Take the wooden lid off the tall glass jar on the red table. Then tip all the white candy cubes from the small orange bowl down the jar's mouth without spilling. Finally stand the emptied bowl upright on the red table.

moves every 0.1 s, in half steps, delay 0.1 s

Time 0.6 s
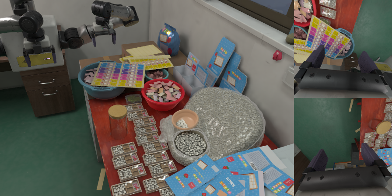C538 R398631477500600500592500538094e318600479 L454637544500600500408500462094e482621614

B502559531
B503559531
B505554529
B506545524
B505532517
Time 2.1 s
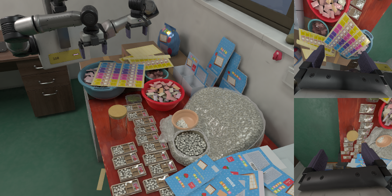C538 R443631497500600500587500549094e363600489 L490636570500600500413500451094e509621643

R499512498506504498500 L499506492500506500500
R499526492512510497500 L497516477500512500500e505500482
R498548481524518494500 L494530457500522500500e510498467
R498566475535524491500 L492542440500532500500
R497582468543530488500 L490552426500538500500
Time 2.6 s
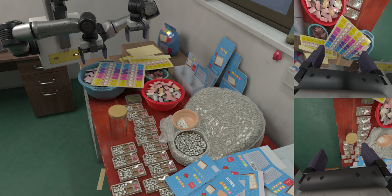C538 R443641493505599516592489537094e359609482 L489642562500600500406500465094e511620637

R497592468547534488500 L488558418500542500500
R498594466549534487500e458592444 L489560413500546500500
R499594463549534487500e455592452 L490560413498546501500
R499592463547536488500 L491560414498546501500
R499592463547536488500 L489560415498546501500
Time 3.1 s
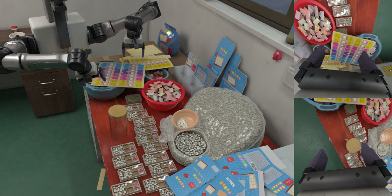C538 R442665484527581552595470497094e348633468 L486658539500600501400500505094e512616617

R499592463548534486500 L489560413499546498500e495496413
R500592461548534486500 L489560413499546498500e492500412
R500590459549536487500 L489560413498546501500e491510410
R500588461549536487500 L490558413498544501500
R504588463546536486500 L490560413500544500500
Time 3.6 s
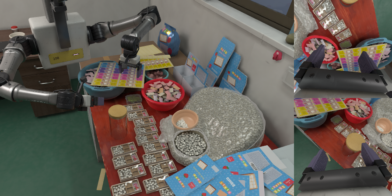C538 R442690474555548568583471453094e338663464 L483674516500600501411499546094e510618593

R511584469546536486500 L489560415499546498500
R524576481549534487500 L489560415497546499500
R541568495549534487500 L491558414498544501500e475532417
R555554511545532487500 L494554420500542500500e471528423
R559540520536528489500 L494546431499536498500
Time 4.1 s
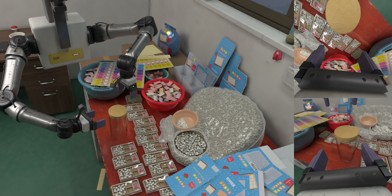C538 R450709470580511559560491421094e338690471 L480690494500600501438499578094e504626570

R548524521527520493500 L494534450497526499500
R533514516515514495500 L497520468498516501500
R517504508506506499500e507508506 L500508485
R505500502502502499500e504496498 L499502494500502500500
hold
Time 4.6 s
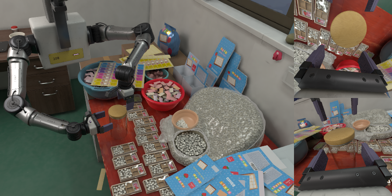C538 R458713473586500551551500414094e342697475 L479696486500600500449499586094e501631563

R500500500500500500500
hold
hold
hold
hold
R498506510 L500508504
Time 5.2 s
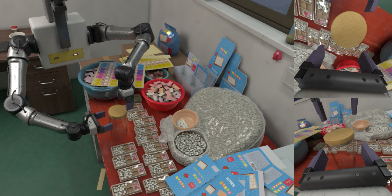C538 R458713473586500551551500414094e342697475 L479696486500600500449500586094e501630563

R502510519 L499520507
R516510526 L498534510
R531504526 L498542512
R532500519 L500540509
R523498514 L500534504
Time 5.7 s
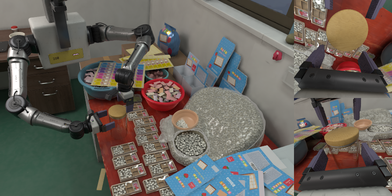C538 R462715478586500551551500414094e346699477 L479703488500600500449500586094e503635563

R511500506 L498526501
L497522499
R505500502 L494512496
R512500508 L491504493e492494491
R515500509 L488500492
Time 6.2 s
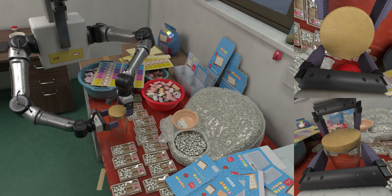C538 R465715480586500551551500414094e348699478 L478709488500600500449500586094e502637561

R511500506 L488498492
R504500505
hold
hold
R503500503500500500490 L497500499500500500490
R503500503500500500490 L497500499500500500490
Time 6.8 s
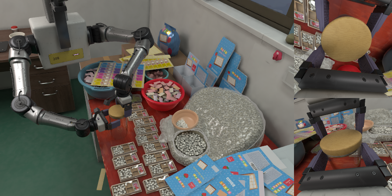C538 R466715481586500551551500414094e349699478 L476708487500600500449500586094e501636560

R502500504500500500490 L497500499500502500490
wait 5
R502504504
R503506503 L496500500
L496494500
L496490500
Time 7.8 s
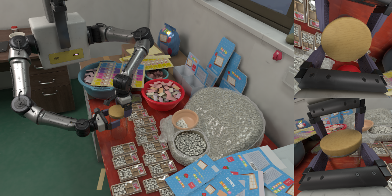C538 R466715481586500551551500414094e349699478 L476708487501600501449500586093e501636560

hold
L498496501
hold
hold
R501504502 L503500503
R498504501 L506500504
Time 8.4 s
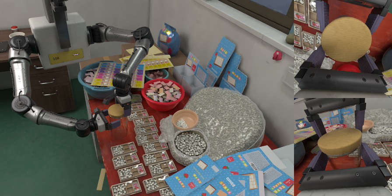C538 R467715481586500551551500414094e349699478 L476707487500600500449500586093e501636560

R498502501 L506498504
L503496501
L500490500
R498502501 L500486500
L499482503
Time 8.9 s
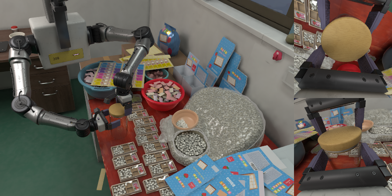C538 R467715481586500551551500414094e349699478 L477705487500600500449500586093e501635561

R498502501500498500510 L499480503
L498476501
L500478500
L500486500
hold
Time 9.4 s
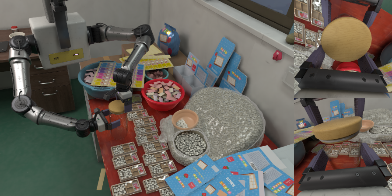C538 R466715481586500552552500414094e349699478 L477700487500600500449500586093e501633562

hold
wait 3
R497504499 L497500512
R495508498 L495500528498498501500
R494510496 L493500555e523484542
R494508496 L489500581500496500500e527478556
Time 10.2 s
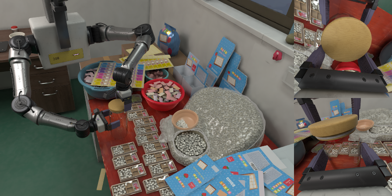C538 R466716481586500552552500414094e349700478 L476700491500600500448501586093e504631567

R489504494 L486498598
R480500489 L485506602503496501500
R465494480 L489538579
R452488471 L493572549
R431484456 L494596522e508542492
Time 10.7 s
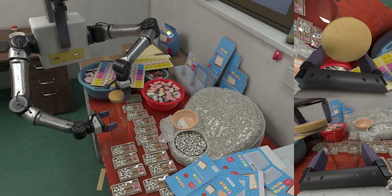C538 R460716478586500552552500414094e342700476 L473705514500600500446500584093e511633581

R413480446 L499608507500498500500e501546478
R405480443 L500610500e500556474
R406480445500500500500 L500608500e499570477
R406480445e424476485 L500596500e501574487
R406480445e428474490 L500580500
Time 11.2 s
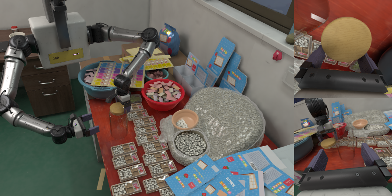C538 R436711463586500551551500414094e321694472 L473734516500600501446500584093e511649575

R405480443e434474494 L500558500
R405482443 L500538500
R405480443 L500526500
R408482444 L501520502500500500510
R413484446
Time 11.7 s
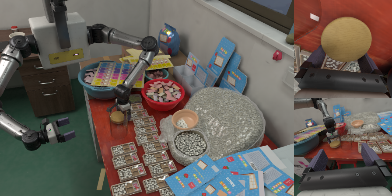C538 R411706448586500551551500414094e305688471 L473746516500600500446500584093e510656573

R423484453 L502502499
R444488466e476482500
R465492480
R485496491
hold
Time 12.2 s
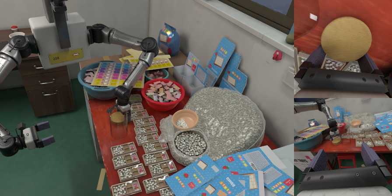C538 R395702439586500551551500414094e299685471 L473747516500600500446500584094e510656573

hold
L503504501
L505506502
L509506505
L509500507
L507480506
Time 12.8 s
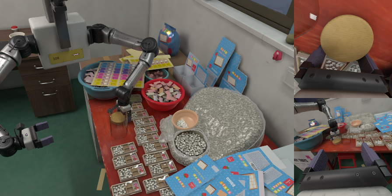C538 R395702439586500551551500414094e299685471 L474748517500600500445500584094e511657574

L503456503
L500426500
L500406500
L499394498e505440522
L502392499e504440524
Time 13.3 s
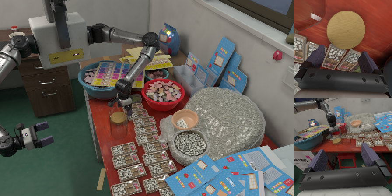C538 R395702439586500551551500414094e299685471 L475731517500600500445500584094e513646580

L505390496499498498500e502444525
L516396491498490496460e499446522
L546422476494472492460e499460518
L576450458489456485460e497474508
L594476450488446481500e496488495
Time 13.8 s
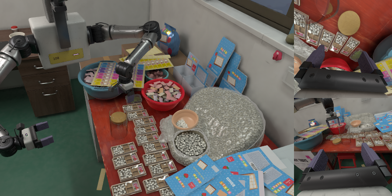C538 R395702439586500551551500414094e299685471 L481705514505600497434505575094e513634585

L601492447486444478460e493494483
L604504448488444477460
L604512448490444476467
L602520449491446475500
L600526450493450475500e477516442
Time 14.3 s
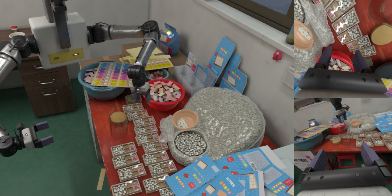C538 R395702439586500551551500414094e299685471 L508705500527596495409527532050e510635577

L599534453495452474500
L596540456497454473500
L589540459499458477500
L578538464498464479500e465564435
L554530474500474485500e470558450
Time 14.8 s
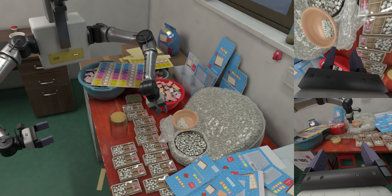C538 R395702439586500551551500414094e299685471 L534713488547588508412547492040e502646559

L533520486500484489500
L516510491
hold
hold
hold
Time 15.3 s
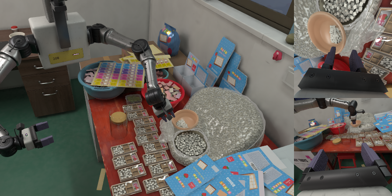C538 R395702439586500551551500414094e299685471 L540717485551585513417553483040e499651554

L507510501
L514524503502498499500
L522540506
L527548506502500499500
L527546506
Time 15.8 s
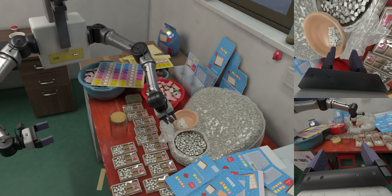C538 R395702439586500551551500414094e299685471 L544724486551585514417553483040e497658553

L522538506
L519530503
L515522504
L508512503
hold
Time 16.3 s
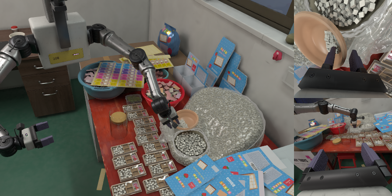C538 R395702439586500551551500414094e299685471 L549732487551585514417553483040e495665551

hold
L499500498500500500491
hold
hold
hold
hold
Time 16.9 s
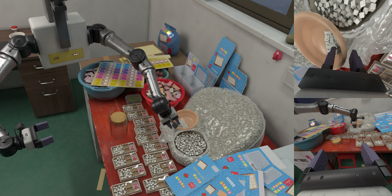C538 R395702439586500551551500414094e299685471 L549732487551585514417553483037e495665551

L500500500500500500491
hold
L500500500500500500491
hold
L500500500500500500494
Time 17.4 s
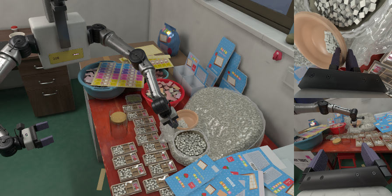C538 R395702439586500551551500414094e299685471 L549732487551585514417553483014e495665551

hold
L500500500500500500494
hold
L498492501
L497484499
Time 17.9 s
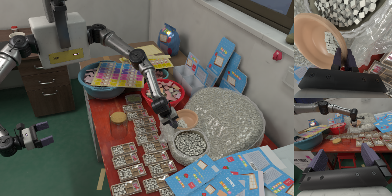C538 R395702439586500551551500414094e299685471 L549732487551585514417553484013e495664551

L497470497499500503500
L494462496497500508500
L495452498496500511500
L493452499497500512500e513464514
L495460498496500511500e509470507
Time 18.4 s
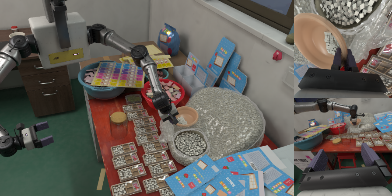C538 R395702439586500551551500414094e299685471 L547722486546588512414548482013e498657554

L497476497497500508500
L497490499
hold
L500498500
hold
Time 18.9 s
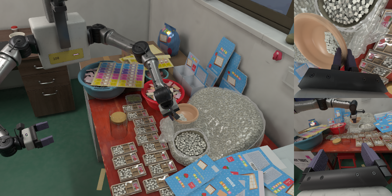C538 R395702439586500551551500414094e299685471 L546718486542590511412543482013e499655555

hold
hold
L489494494500498500500
L473488488500496500500
L451476478499494503500
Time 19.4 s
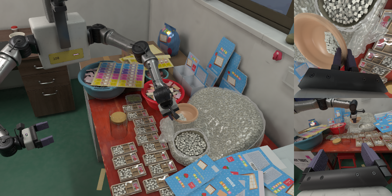C538 R395702439586500551551500414094e299685471 L544716485542590511412543480013e498654554

L433466470498492505500
L419458463498490505500
L413454461497488503500e476468475
L409456461497488503500e471468469
L411456460496488506500e469472474
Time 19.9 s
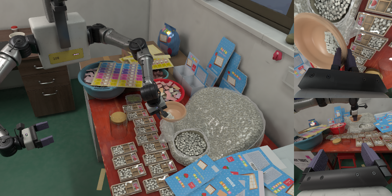C538 R395702439586500551551500414094e299685471 L523705476537592513413539471013e493646549

L408462459493488505500e468478472
L408464459493488503500e465478469
L407472457490488502500
L407476456486486502500
L405482456485486500500
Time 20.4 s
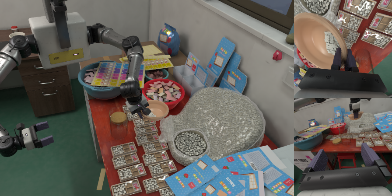C538 R395702439586500551551500414094e299685471 L498697464533594509416533457013e484642541

L404488454482486499500e460490474
L403492453480486498500e457490471
L404494454479486496500e456492473
L408494459474488496500e464492478
L416492467470488496500e476484489
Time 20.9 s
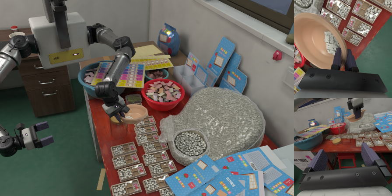C538 R395702439586500551551500414094e299685471 L472695453534594495423525441013e473639534

L440490482466492493500
L464490498464496492500
L485490511462498493500
L493488518462500493500
L494490520463500490500
